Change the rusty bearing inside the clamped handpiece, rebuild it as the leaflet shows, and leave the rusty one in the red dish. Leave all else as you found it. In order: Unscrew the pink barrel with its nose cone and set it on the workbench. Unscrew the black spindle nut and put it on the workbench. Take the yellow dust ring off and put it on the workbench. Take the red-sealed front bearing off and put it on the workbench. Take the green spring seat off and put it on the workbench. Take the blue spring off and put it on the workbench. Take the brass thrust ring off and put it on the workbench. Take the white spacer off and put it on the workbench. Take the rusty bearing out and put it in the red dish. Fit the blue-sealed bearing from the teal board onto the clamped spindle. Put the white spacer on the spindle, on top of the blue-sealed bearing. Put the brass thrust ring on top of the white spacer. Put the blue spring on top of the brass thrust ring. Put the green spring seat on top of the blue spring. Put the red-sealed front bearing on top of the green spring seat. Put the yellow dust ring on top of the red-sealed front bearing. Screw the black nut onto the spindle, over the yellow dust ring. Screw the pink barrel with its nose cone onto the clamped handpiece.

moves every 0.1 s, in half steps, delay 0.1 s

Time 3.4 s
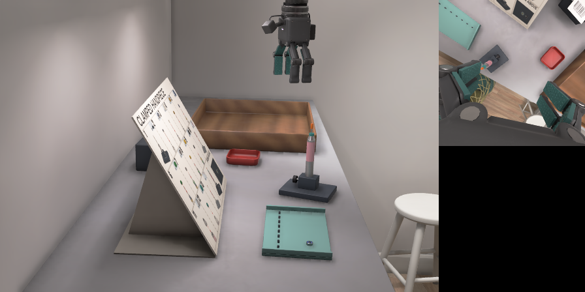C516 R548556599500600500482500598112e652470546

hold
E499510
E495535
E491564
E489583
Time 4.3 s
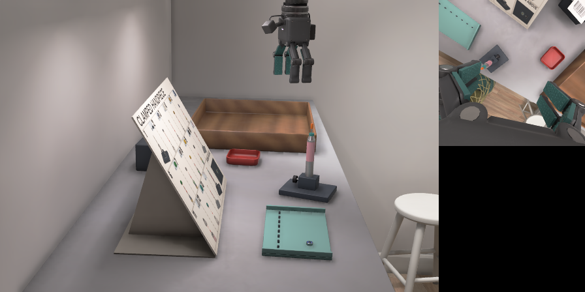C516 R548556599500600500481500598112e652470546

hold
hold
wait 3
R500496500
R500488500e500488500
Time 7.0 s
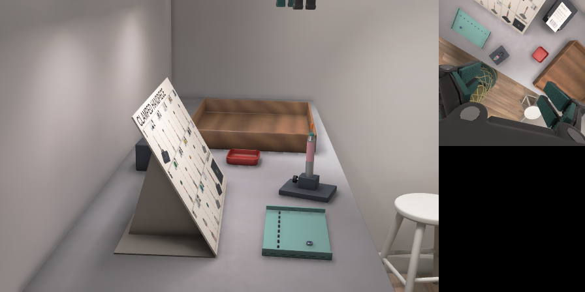C516 R548515599500600500481500598112e653429546

R502460499e500460500
R500462500e500460500
R500460500e500460500
R500460500e500460500
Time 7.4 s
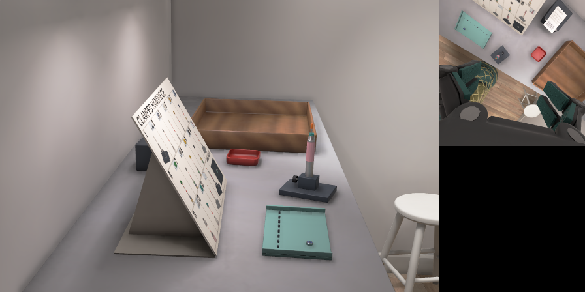C516 R548505599500600500481500598112e653420546

R502462499e499460498
R502468499e497460499
R499478498e496468499
R499490498
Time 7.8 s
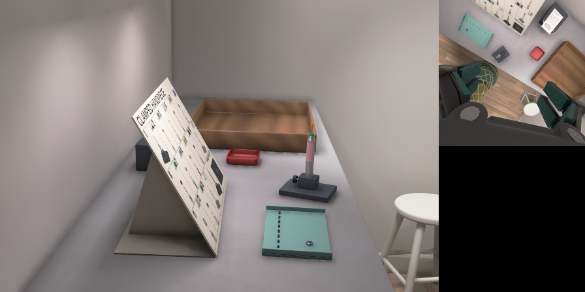C516 R548497599500600500481500598112e652412546

hold
hold
R500496500
hold
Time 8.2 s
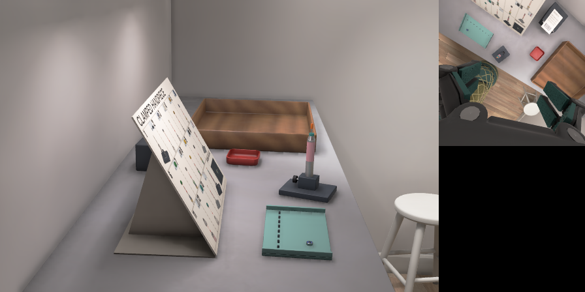C516 R548496599500600500481500598112e652410546

hold
hold
R502500499500502500500
R503504501500504500500e499498504
R501508502501506497500e499496509
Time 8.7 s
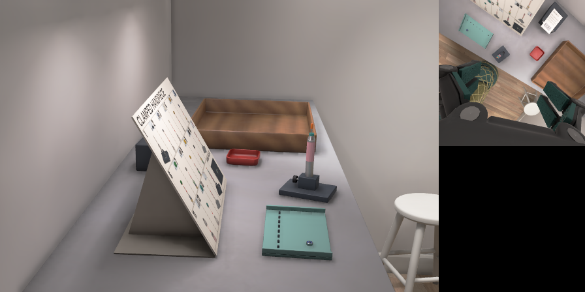C516 R548496599500600500482500598112e652410546

R501512504501510497500e497498511
R503516503501512497500e497498511
R505518503501516497500e497496516
R505518503501518497500e495496518
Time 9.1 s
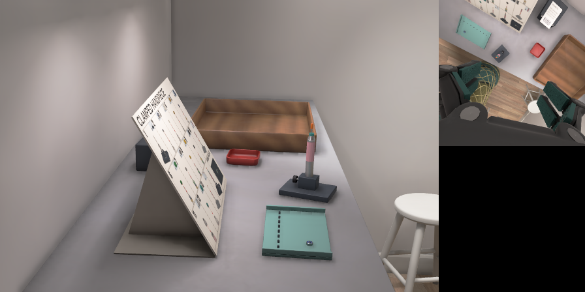C516 R549500600502600501490499600112e652409548

R504522505501520496500e494498521
R504528505503522495500e493498523
R506532505503524495500e494496527
R507532502503526497500e495494529
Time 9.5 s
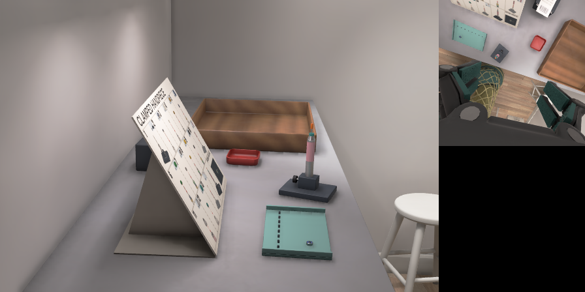C516 R549506601505600502507498600112e650409552

R507532502503528497500e495496531
R507534502505530496500e493496532
R507536502505530496500e492496534
R508538499505532496500e493496538
